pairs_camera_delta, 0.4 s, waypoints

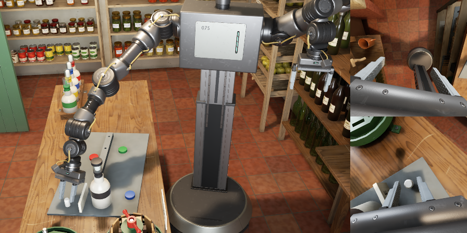R -439 328 1552, -19 98 10, -93 -21 30, 39. L 489 -110 1405, -1 83 55, -99 -9 12, 110. Base. Camera 1187, 1 -83 -55

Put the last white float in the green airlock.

R: position x=+0 y=+0 z=+0 grip=-24 | L: position x=+0 y=+0 z=+0 | base forward=+0 left=+0 turn_left=+0.0
